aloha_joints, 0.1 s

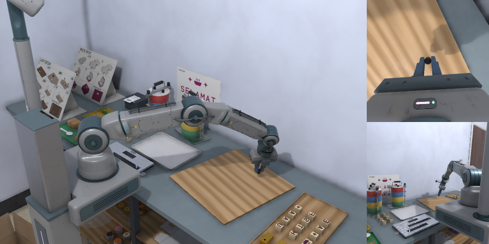R joints 36 74 0 45 20 61 -99, 664 -362 70, 18 24 -96, 80 -60 0, 17. Torso joints 607. Base. Camera -634 -1107 1091, 64 60 -47, 69 -73 1
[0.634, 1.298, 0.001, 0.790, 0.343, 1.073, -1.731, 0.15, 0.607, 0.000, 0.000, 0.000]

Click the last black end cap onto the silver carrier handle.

[0.613, 1.202, -0.035, 0.837, 0.371, 1.125, -1.721, 0.00, 0.607, 0.000, 0.000, 0.000]
